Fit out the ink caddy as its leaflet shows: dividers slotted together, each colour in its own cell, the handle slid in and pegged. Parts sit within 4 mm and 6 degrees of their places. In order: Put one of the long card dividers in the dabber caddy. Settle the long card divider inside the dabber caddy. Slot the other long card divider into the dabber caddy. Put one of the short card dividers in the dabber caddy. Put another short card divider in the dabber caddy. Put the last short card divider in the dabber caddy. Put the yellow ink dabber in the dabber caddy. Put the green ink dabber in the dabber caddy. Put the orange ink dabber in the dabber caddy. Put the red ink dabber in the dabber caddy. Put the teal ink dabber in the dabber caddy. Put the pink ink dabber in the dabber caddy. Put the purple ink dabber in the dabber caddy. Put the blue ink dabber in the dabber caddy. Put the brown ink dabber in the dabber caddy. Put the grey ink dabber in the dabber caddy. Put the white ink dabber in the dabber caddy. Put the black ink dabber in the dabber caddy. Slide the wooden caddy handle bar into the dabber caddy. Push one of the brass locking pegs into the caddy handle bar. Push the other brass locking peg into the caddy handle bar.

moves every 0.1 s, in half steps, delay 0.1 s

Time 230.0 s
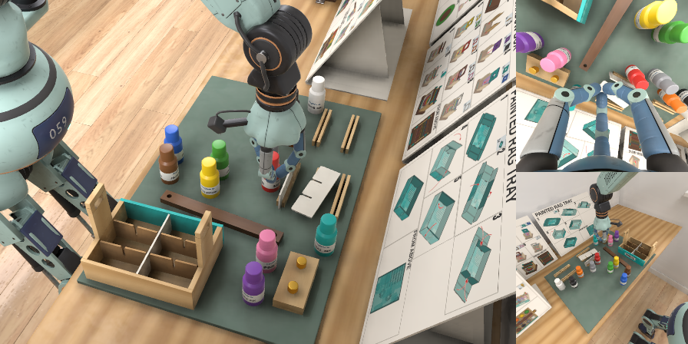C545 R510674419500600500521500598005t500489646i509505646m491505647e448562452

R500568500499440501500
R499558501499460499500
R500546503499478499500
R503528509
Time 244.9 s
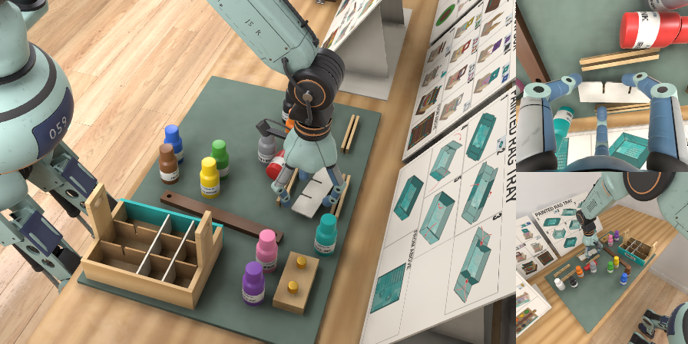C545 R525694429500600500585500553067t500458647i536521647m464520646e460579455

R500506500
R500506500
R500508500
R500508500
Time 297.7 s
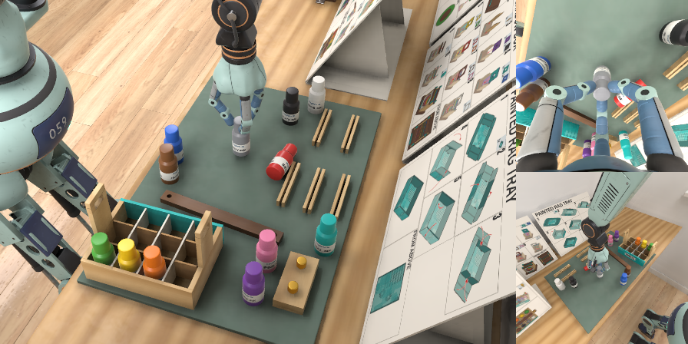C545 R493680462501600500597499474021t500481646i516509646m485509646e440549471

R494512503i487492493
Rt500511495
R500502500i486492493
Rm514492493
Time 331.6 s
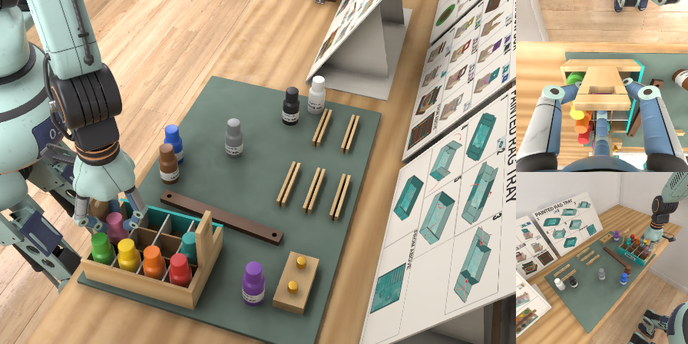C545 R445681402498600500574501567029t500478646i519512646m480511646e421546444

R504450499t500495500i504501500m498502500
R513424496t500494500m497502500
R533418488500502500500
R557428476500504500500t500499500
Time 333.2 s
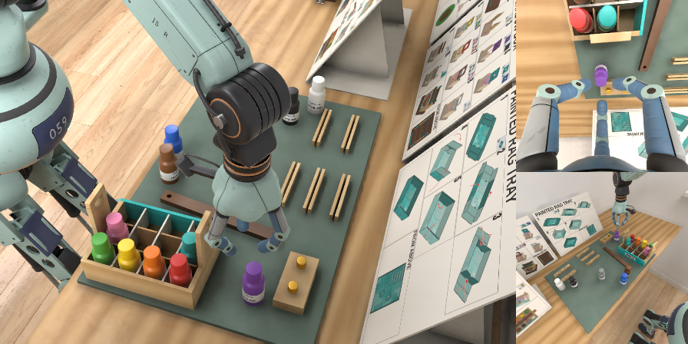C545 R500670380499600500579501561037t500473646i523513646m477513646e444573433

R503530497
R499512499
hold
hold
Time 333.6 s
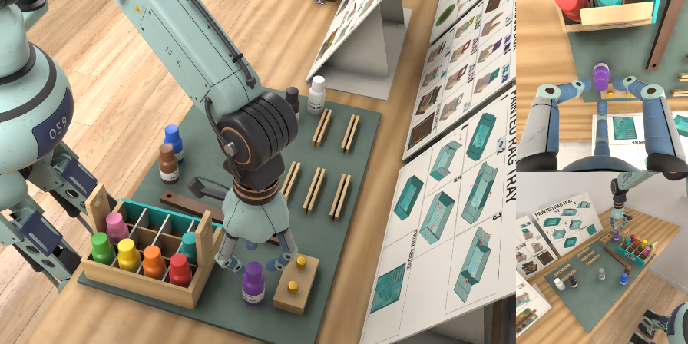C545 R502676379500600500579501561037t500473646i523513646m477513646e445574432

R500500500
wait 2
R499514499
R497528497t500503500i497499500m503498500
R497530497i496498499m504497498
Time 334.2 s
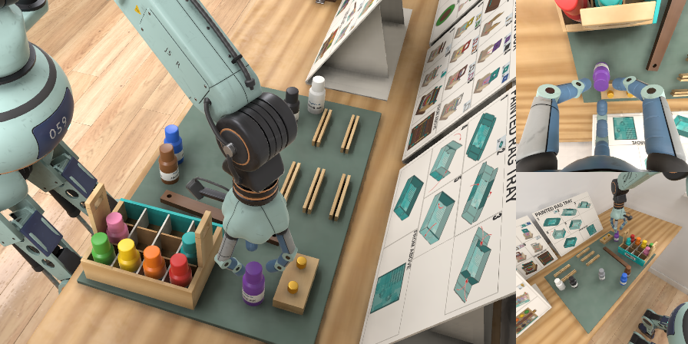C545 R501678379500600500579501561037t500473646i523513646m477513646e445576432

R499522499i497499500m503498500
R500512500t500504501i497498501m503498501
R500506500m502499501
Rt500504500i497498500m504498500
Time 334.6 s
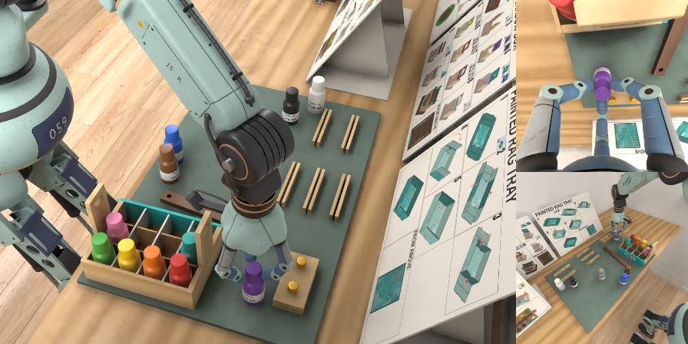C545 R501682379500600500579500561029t500477647i520511646m481511647e446577431

hold
Rt500507497i492495496m509495496
Rt500510495i487493493m513492493
R500498500t500509496i488494494m512493494
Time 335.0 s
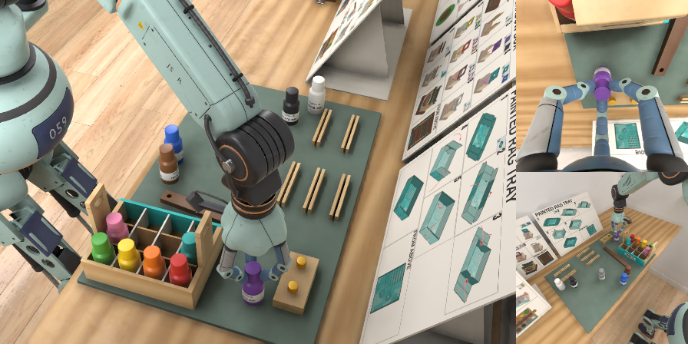C545 R501682379500600500579500561022t500481646i517509646m484509646e446578431

R500486500i489494495m511494495
R500468500
R500440500
R499418501
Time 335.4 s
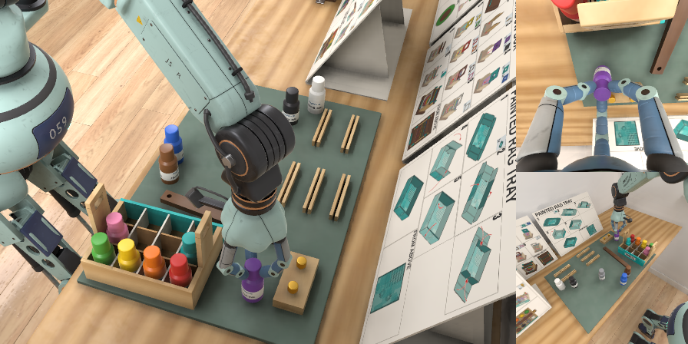C545 R501677379500600500579501561021t500482646i517509646m484509646e444574432

R494406503
R489404505
R473408512i489494495m512493494
R453420520t500509496i488494494
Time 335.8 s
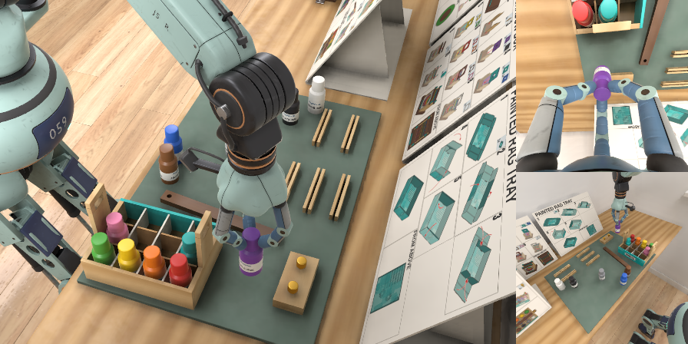C545 R499657380500600499579500561021t500482646i517509646m484509646e439563437

R434440529i487493494m513492493
R422460534t500511496i485492493m515492492
R414478537501502501500t500511495i485492492
R410492538
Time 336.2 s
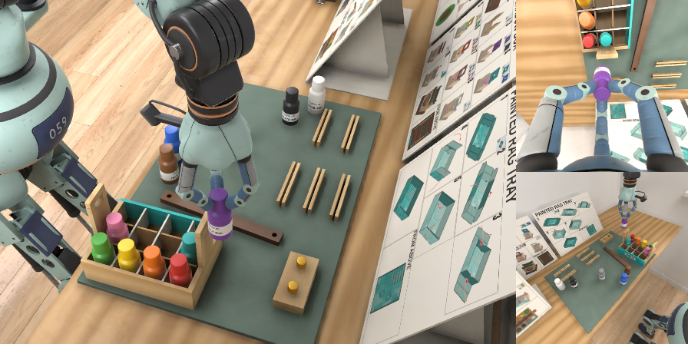C545 R484645386500600499579500561020t500482646i516509646m485509646e427548445

R408506539m515491492
R411518537
R421538533
R431558529
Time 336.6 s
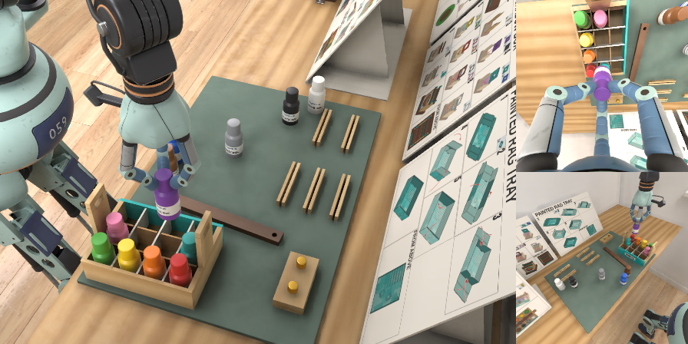C545 R465648394500600499580500561020t500482646i516509646m485509646e417540452

R453572520
R471578513
R487564507
R494542503
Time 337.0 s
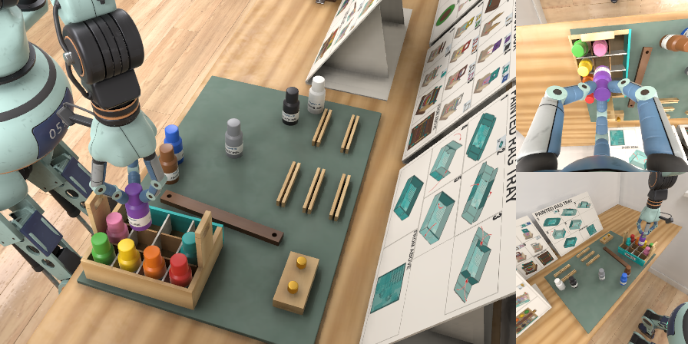C545 R455663399500600500580500561020t500482646i516509646m484509646e419542449

R499520501
hold
hold
hold
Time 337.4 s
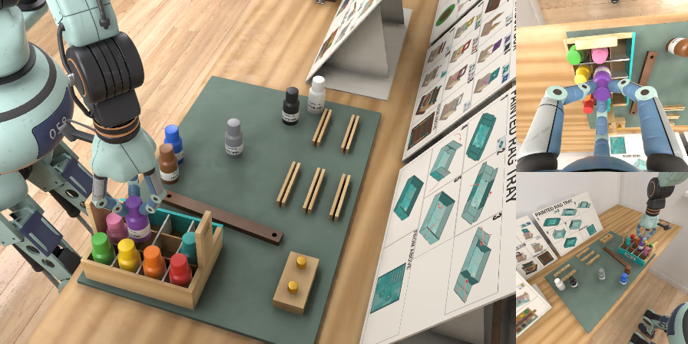C545 R455667399500600500580500561020t500482646i516509646m484509646e420543448

hold
R501508499
R501520499
R500540500
R500554500
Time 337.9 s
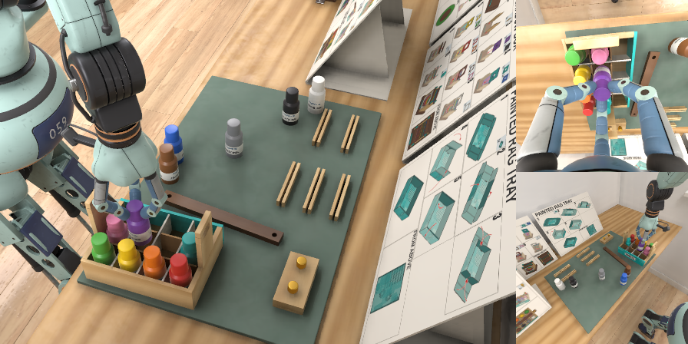C545 R455672399500600500580500561020t500482646i516509646m484509646e422545446

R500550500
R500536500t500508497i489494495m512494494
R500520500t500503499i496498498m504498498
R500508500t500499500i501501500m499500500
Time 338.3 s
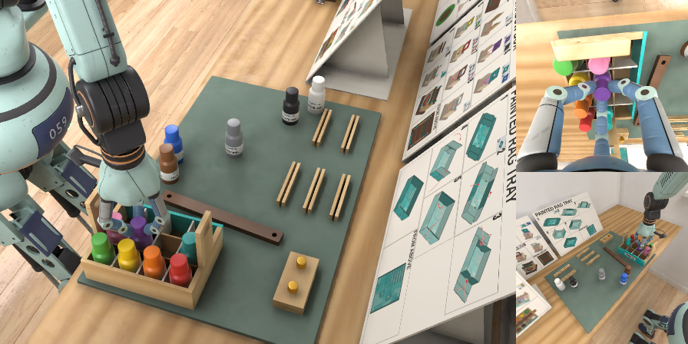C545 R455680399500600500580500561021t500481646i516509646m484509646e425549442

Rt500497500i503502500m497502500
Rt500497500
Rm498501500
hold
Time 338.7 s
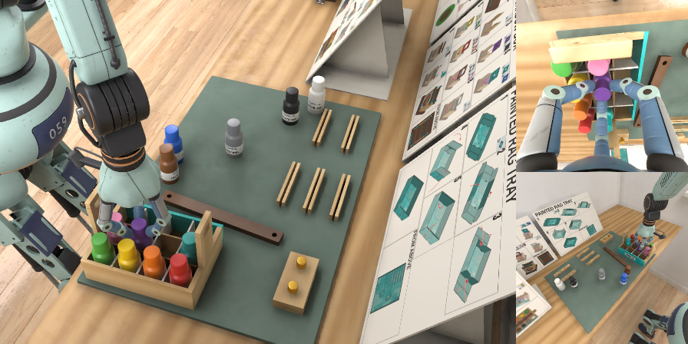C545 R455681399500600500580500561027t500478646i519511646m482511646e425549442

Rt500499500m498501500
R500490500t500499500i501501500
R500476500t500498500
R500456511500504500500t500496500i504502500m497502500
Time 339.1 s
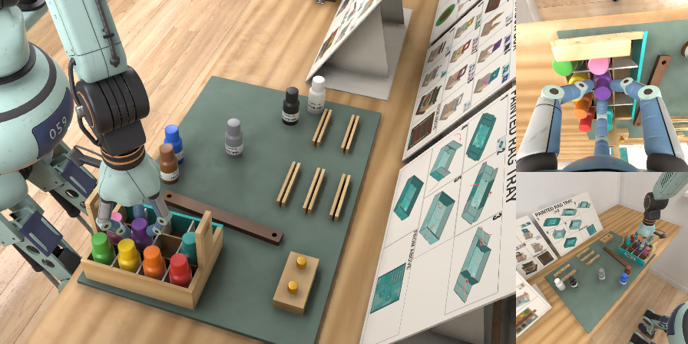C545 R455678399500600500580500561030t500477646i520512646m480511646e424548443

R503436530500508500500
R507442557500510500500i503501501
R510468584500510500500
R511488597503510500500
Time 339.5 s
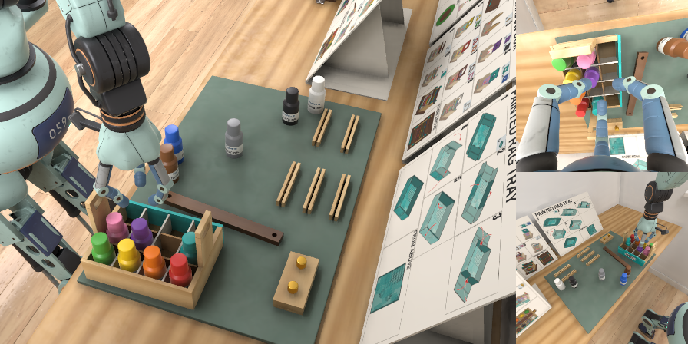C545 R456667410500600499584500555037t500474646i523513647m477513646e419540454

R512496601503510500500
R512498601501510499500
R511500602501510499500
R511502602503510500500
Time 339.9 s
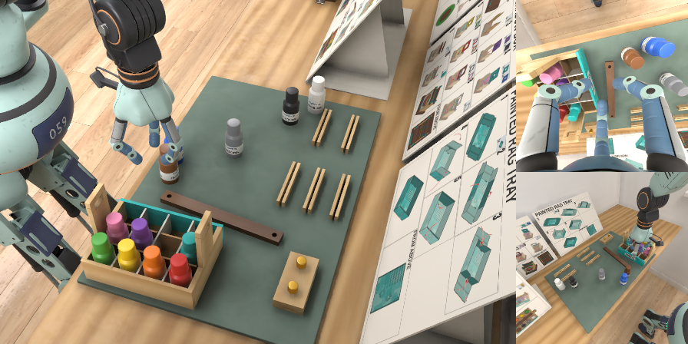C545 R459667432500600499588500548037t500474646i524513647m477513646e416536465

R514502602503510500500
R512512598503510500500
R510530587503510500500
R508540561503510500500
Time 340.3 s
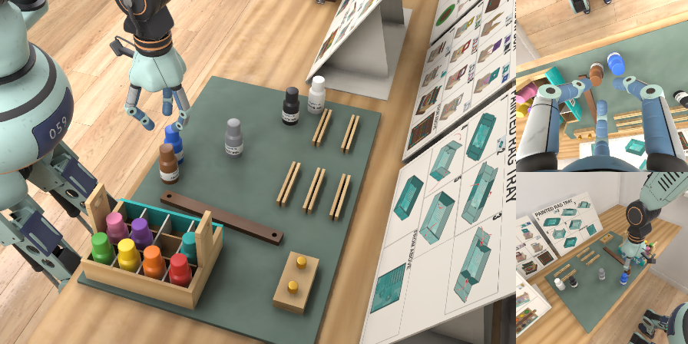C545 R461670453500600499591500542037t500474646i524513647m477513646e417535471

R505540531
R502528511501504499500
hold
R499502501500500500500
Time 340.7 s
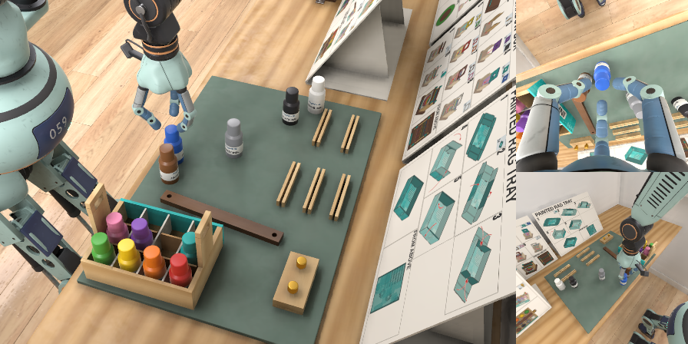C545 R462676457500600500592500538037t500474646i524513647m477513646e422537471

hold
hold
R501502499
R500514500
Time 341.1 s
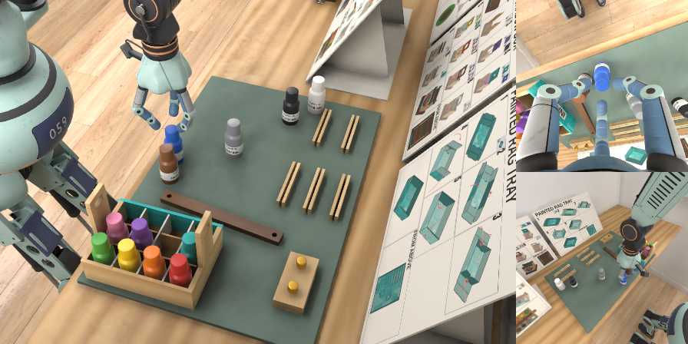C545 R462676457500600500592500538037t500474646i524513647m477513646e422537471

R499526501t500503501i497499500m503499501
R499528501t500503499i495497498m504498499
R499522501t500504500i495498500m503498500
R500514500t500505500i496498500m504497500
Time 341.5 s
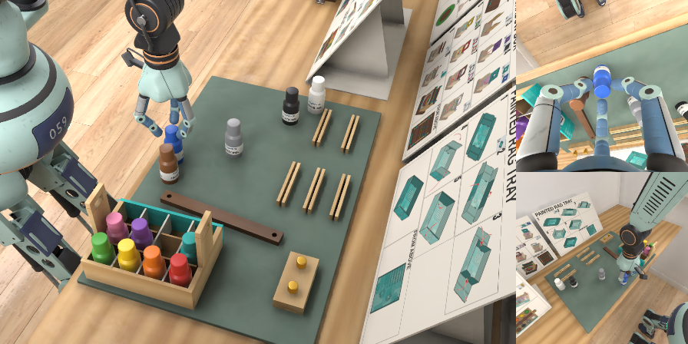C545 R462681458500600500592500538030t500477646i520511646m480512646e427540469

R500506500i497498501
R500502500t500504500i497498500m504498500
Rt500504499i494496498m505497498
Rt500508496i489494494m511494494
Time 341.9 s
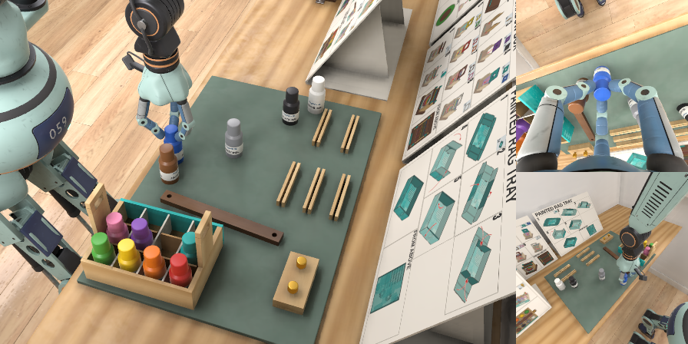C545 R462682458500600500592500538023t500481647i517510647m483510647e427540469

Ri488494494
R500498500i490495495m509495496
R500484500i490494495m510495496
R500466500t500508497i489494495m511494495
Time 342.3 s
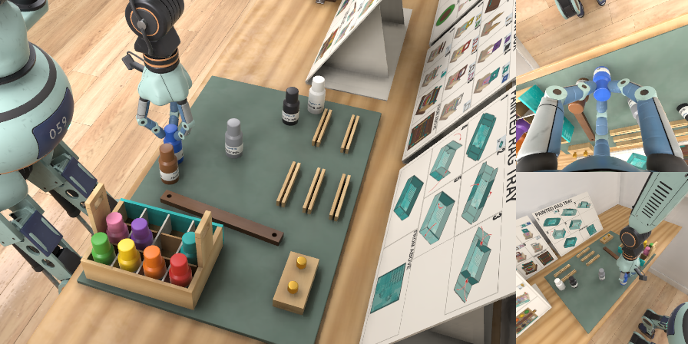C545 R462681458500600500592500538021t500482646i516509646m484509646e426540470

R500438500500502500500i488494494
R500414494500504500500
R501406483500506500500t500509496i487493493m512493494
R501408469501506501500t500510495i486492492m514492492
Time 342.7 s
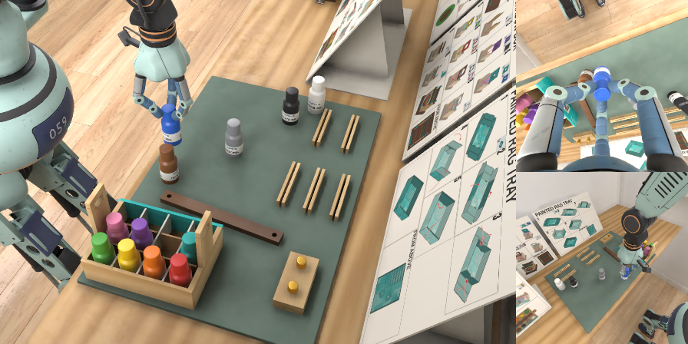C545 R462664456501600500593499536021t500482646i516509646m484509646e412532474

R505422446501506501500t500511495i485491492m515492492
R505440424500506500500
R507464408499506501500
R508482400499506501500
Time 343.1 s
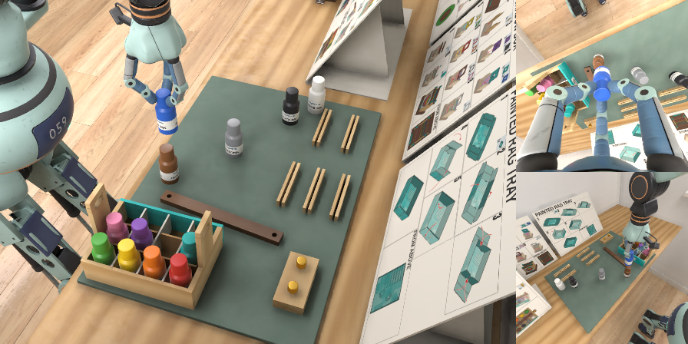C545 R463650441501600500595499532020t500482646i516509646m484509646e406531473

R508494397499506501500
R506500396499506501500
R506504396
R506508398497504500500
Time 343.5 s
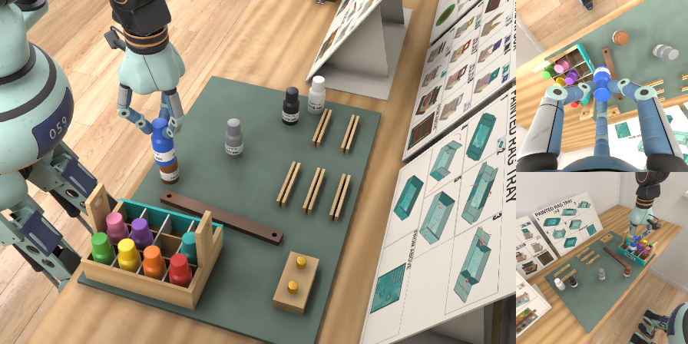C545 R464650418500600501596500528020t500482646i516509646m484509646e413534464

R506520401497506500500
R506536407497508500500
R507558425
R503572448499506499500
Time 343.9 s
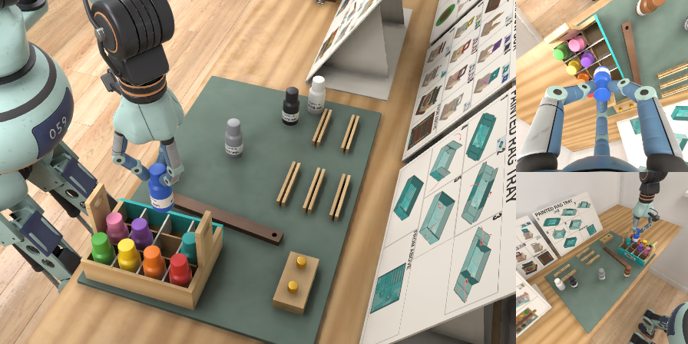C545 R465657399500600501597500524020t500482646i516509646m484509646e420542451

R501566472
R502546490
R501522499
R500508500499502501500
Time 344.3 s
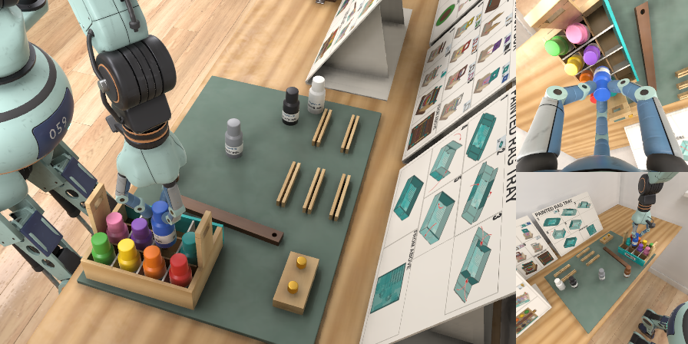C545 R466667395500600500598500522020t500482646i516509646m484509646e424547445

R500500500
hold
hold
hold
R500510500
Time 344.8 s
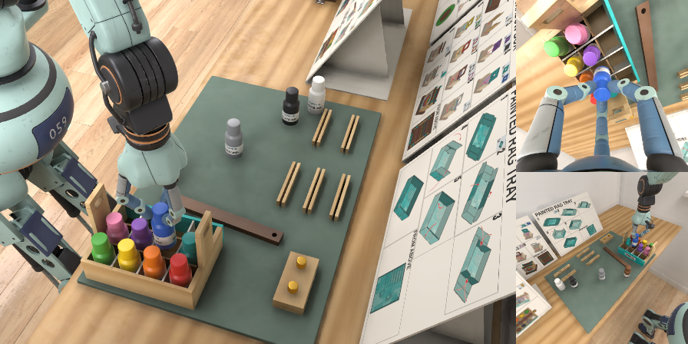C545 R466667395500600500598500521020t500482646i516509646m484509646e425547445

R497522500
R497540500
R500554500
R500550500
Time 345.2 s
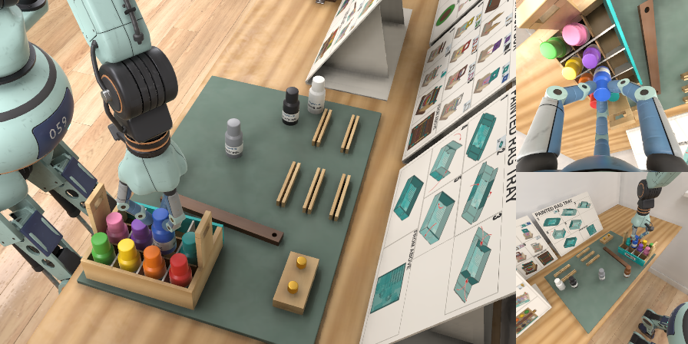C545 R465672395500600500598500521020t500482646i516509646m484509646e426549443

R500536500t500508496i488494494m511494494
R500520500t500503499i496498499m504498499
Rt500499500i501500500m499501500
R499502501t500497500i503501500m497502500
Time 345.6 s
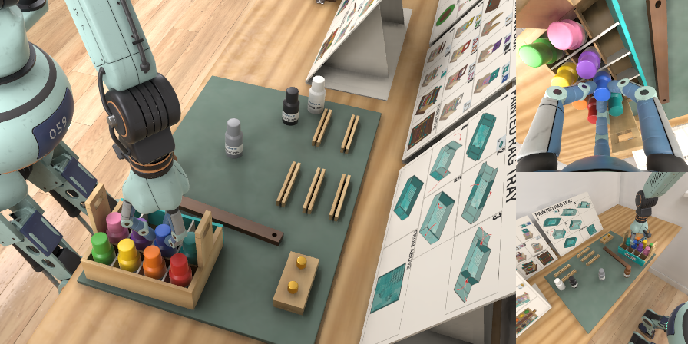C545 R465680395500600500598500521022t500482646i517509646m483509646e429553440

Rt500497500i503502500
R500500500
Ri501501500
Rt500499500
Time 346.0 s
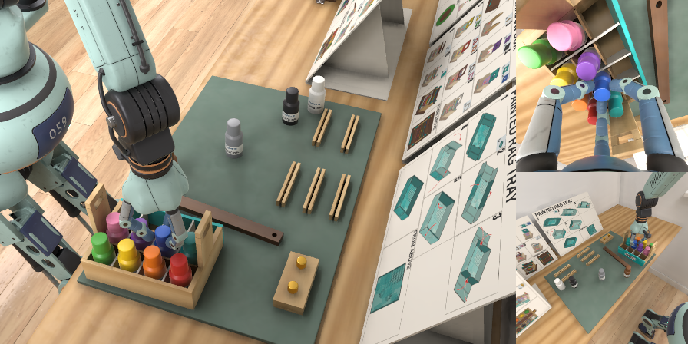C545 R465680395500600500598500521028t500478646i519511646m481511646e429553440

R500490500t500498500i501501500m499501500
R500474500
R500454514500498500500t500496500i503502500m496502500
R497436535i503502500m497502501
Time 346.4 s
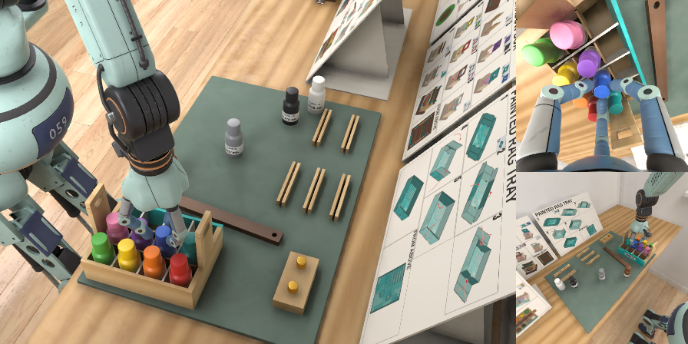C545 R465677395500600500598500521030t500477646i520512646m480511646e427550443

R495442562500498500500m497502501
R491468587
R490488600500498500500
R489496603503496500500
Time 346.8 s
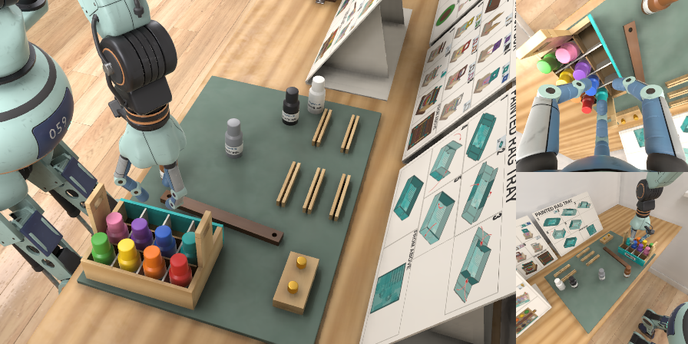C545 R464667411500600499597500522037t500474646i523513646m477513647e421541455

R489500606
R491502604
R491512599501498501500
R491528590500496500500
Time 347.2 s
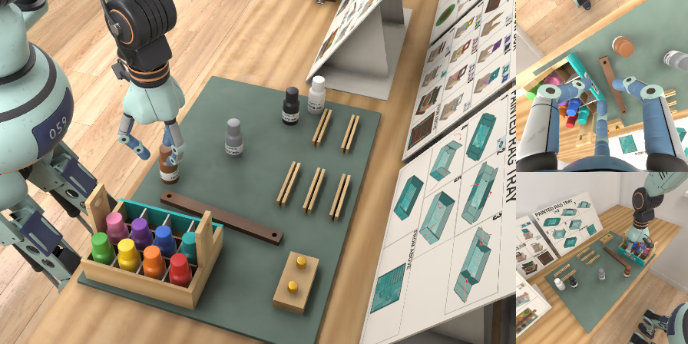C545 R462667431500600500597500524037t500474646i523513646m477513647e418537463

R494538566
R496538534503498500500
R500528511
hold
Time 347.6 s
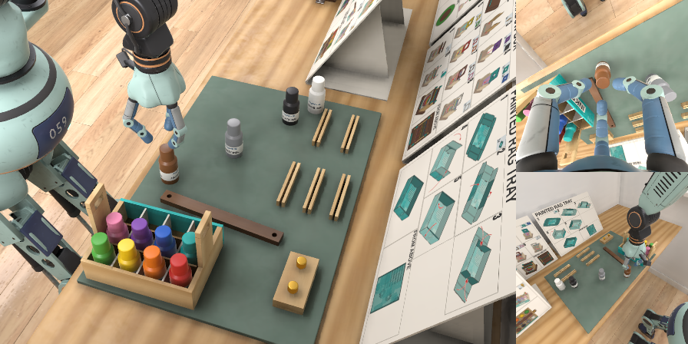C545 R460675445500600500596500526037t500474646i523513646m477513647e422538466

hold
hold
hold
R503514497
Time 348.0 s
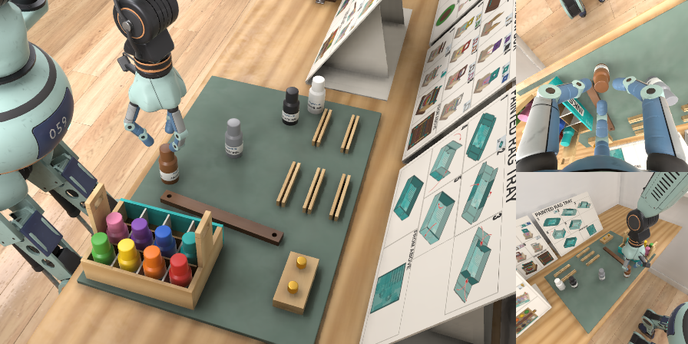C545 R460675445500600500596500526037t500474646i523513646m477513647e422538466

R503528494t500503501i497498500m503498500
R502530496t500502499i496497498m505497498
R500522500t500503500i496498500m504498500
R499514501t500505500i496498500m504498500
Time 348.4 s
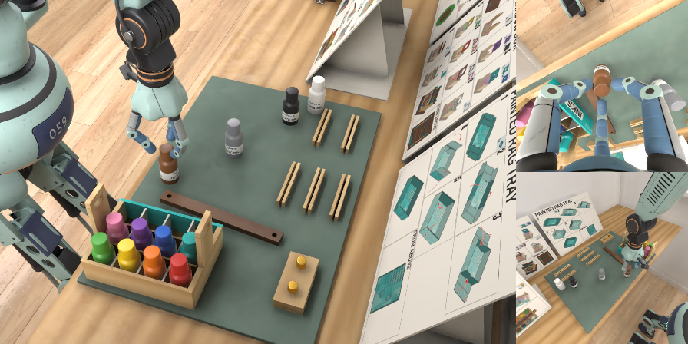C545 R461681445500600500596500526031t500476646i520511646m480512646e427541464

R500506500t500503501
Rt500504500i497498500m503498500
Rt500502499i497498499m504498499
Rt500507497i492495496m509495496
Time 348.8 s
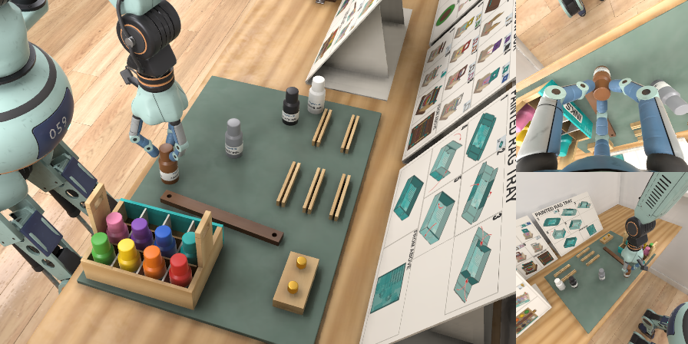C545 R461682445500600500596500526024t500480646i517510646m483510647e427541463

Rt500511495i486492493m514492492
R500498500t500512495i484492492m516491491
R500484500i485492492m515491492
R502464496500496500500
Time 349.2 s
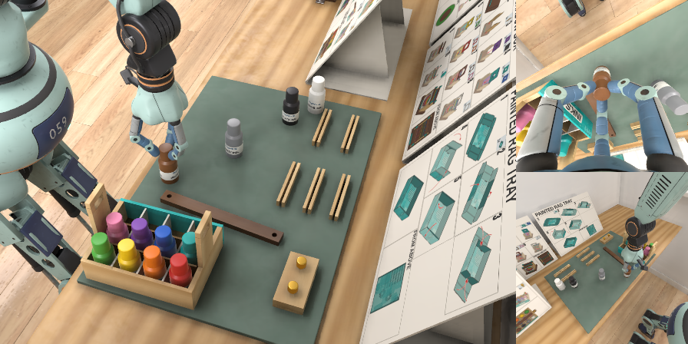C545 R461681445500600500596500526020t500482646i516509645m485509646e426541464

R511444476500488500500
R521434453500478500500
R532446426500474500500
R538470409500476500500
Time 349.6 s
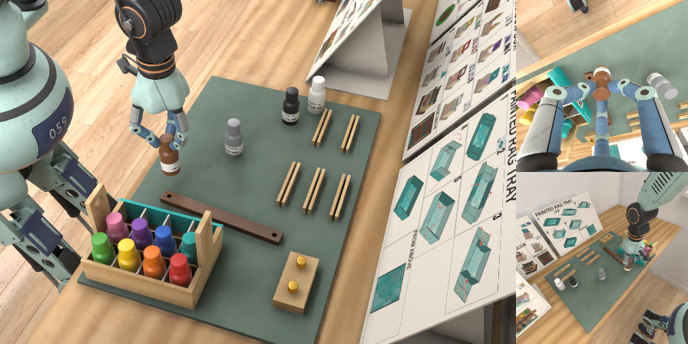C545 R464669437500600500593499537020t500482646i516509645m485509646e420537464

R543488402499478501500
R544496401499480501500
R543500402499480499500
R540502408499482499500
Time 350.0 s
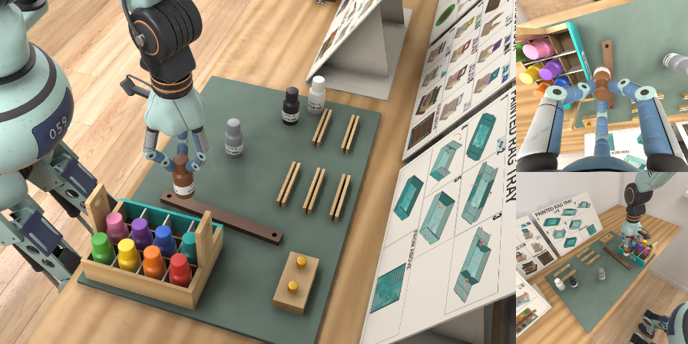C545 R473666416500600501585500552020t500482646i516509645m485509646e427544454

R531502430497486500500
R520500454497490500500
R509498478
hold
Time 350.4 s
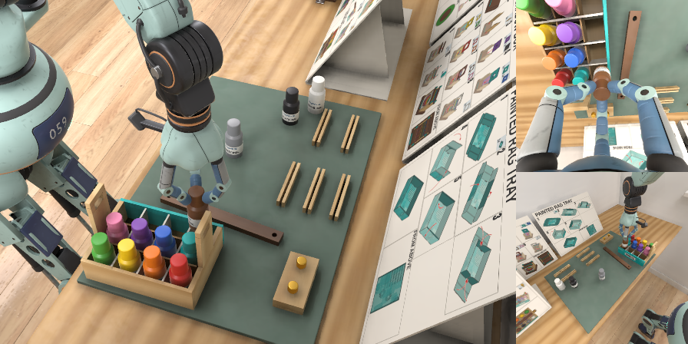C545 R479667402500600500580500560020t500482646i516509645m485509646e430549448

hold
hold
hold
R500510500
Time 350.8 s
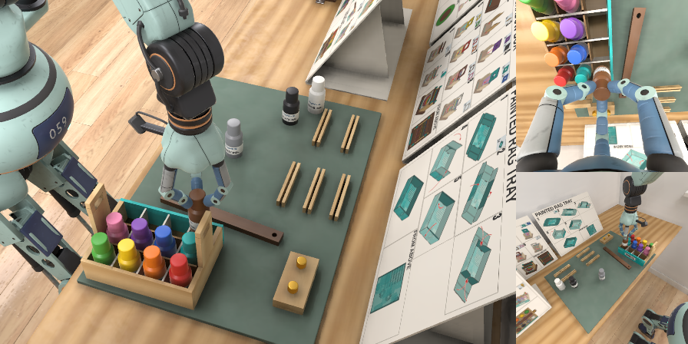C545 R479667402500600500580500560020t500482646i516509645m485509646e430549448

R499522499
R499540499
R500554500
R500550500
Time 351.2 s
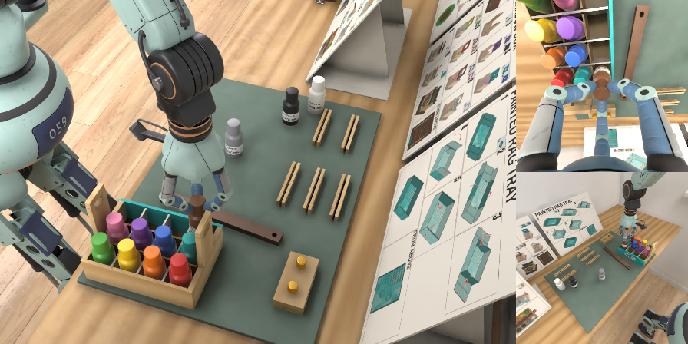C545 R479673402500600500580500560020t500482646i516509645m485509646e433553445

R500536500t500508497i489494495m510493495
R500520500t500503499i496498499m504498499
R500508500t500499500i501501500m499501500
Rt500497500i503502500m498502500
